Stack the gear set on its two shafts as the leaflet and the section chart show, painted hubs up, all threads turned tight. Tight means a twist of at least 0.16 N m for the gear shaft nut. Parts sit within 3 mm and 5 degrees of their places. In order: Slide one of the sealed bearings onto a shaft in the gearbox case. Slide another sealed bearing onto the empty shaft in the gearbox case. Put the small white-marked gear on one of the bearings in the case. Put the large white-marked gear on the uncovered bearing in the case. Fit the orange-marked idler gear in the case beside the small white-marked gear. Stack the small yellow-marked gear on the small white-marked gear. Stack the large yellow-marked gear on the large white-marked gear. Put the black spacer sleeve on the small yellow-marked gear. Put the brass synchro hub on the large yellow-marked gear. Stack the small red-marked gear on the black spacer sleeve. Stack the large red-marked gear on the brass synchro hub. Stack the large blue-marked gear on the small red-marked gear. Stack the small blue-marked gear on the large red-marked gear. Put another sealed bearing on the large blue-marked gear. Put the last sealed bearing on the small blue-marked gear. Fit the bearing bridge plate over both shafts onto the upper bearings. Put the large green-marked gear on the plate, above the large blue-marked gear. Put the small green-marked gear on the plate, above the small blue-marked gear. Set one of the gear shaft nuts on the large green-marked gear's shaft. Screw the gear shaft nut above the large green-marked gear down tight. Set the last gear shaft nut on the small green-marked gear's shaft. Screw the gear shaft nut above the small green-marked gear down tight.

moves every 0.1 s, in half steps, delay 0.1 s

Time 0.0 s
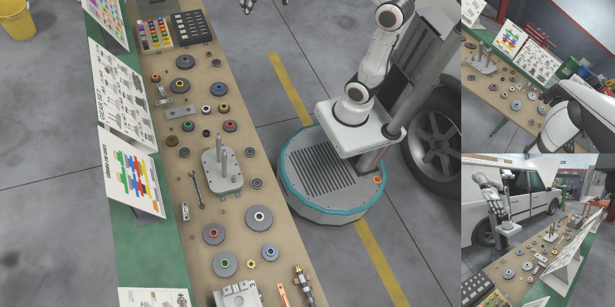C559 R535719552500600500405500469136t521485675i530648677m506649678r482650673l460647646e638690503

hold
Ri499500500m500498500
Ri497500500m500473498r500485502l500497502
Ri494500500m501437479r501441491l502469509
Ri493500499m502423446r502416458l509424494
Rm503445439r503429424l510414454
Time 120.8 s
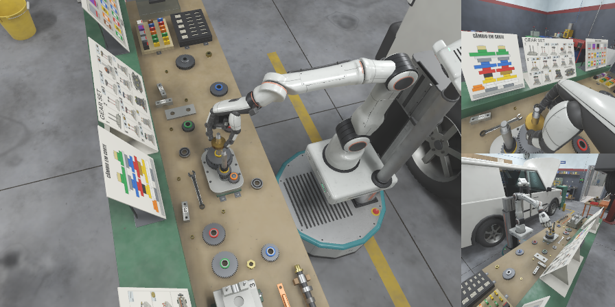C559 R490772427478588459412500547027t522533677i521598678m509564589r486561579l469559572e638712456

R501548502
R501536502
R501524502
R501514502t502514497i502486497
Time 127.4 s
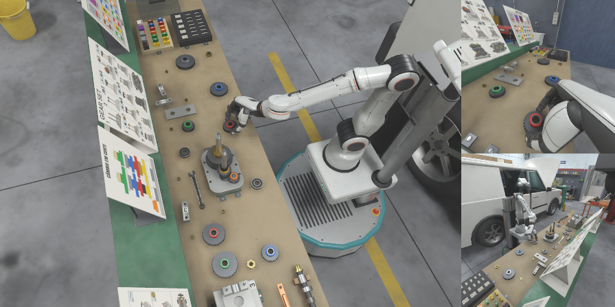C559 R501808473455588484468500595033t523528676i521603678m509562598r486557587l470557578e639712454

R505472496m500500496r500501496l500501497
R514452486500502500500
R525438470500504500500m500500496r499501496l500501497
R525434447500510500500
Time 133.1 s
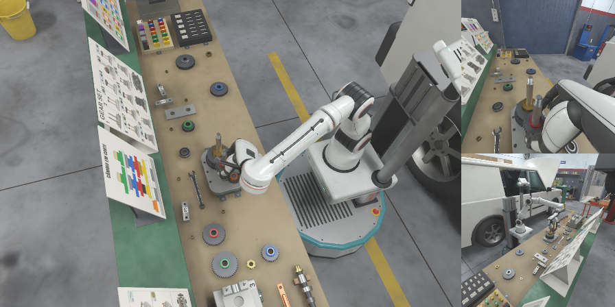C559 R496782409455588515532501595036t523526677i521603678m509564589r486561580l469560572e599720431

R502500503t500498500i500502500
Rt499495500i500506500m500499503r500499502l500499502
Rt499495500i500506500m500499508r500500505
Rt499497500i500505500m500497511r500498505l501497507
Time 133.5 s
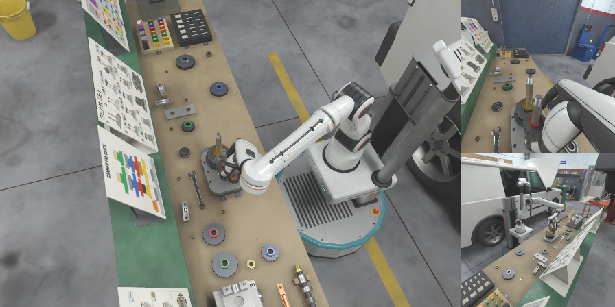C559 R496782409455588515532500595041t523523677i521606678m509564589r486561580l469559572e599720431

Rt499500500m500498510r500497509l502496506
Rm499500508l501498507
Rr500501505l501499505
Rt500501500m500501503r500500503l500501504
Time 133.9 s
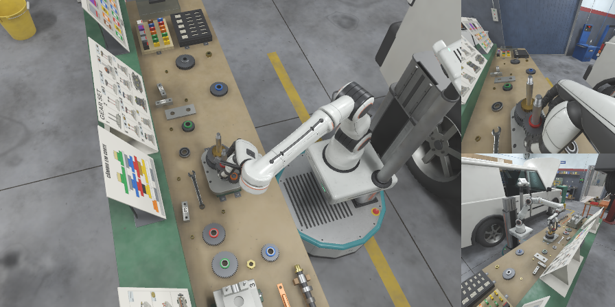C559 R496782409455588515532500595044t521520677i521611678m509561602r486557589l470555580e599720431

Rr500500503l501500503
Rm500500501
R501496502r500499501
R506482501
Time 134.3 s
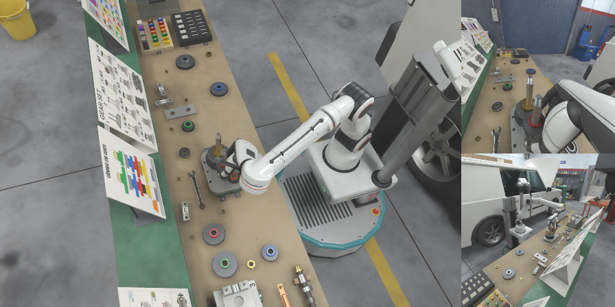C559 R496782409455588515532500595044t521521677i521611678m509562605r486558593l470555585e599720431

R513466497502498499500
R531452491502490499500
R545448480500482500500
R538468458498474501500
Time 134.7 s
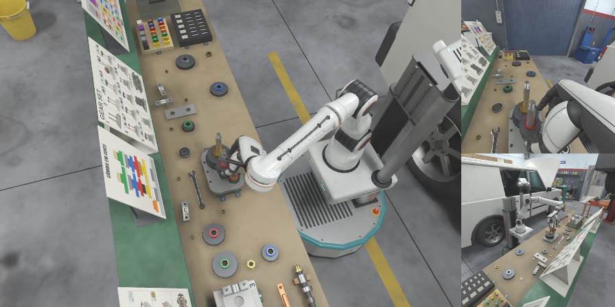C559 R500774407455589513527500596044t521521677i521611678m509562605r486557593l470555585e602718432

R519496437500468500500t500498500i500503500
R505514432502466499500t500492500i500508500
R497516438500464500500t500487500i500513500
R495518445498464501500
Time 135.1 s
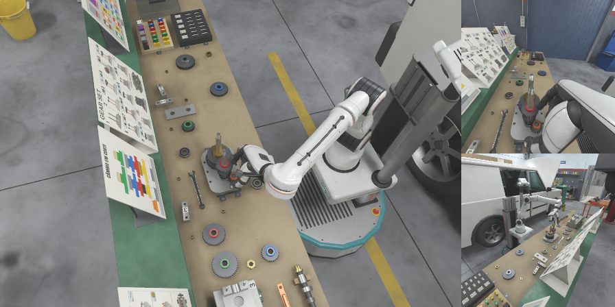C559 R504774393454589502503499600051t521517677i521617678m509562605r486557593l470555585e608716433

R494518447497464500500
R492516448497464500500
R492518448497462500500
R490520449498464501500
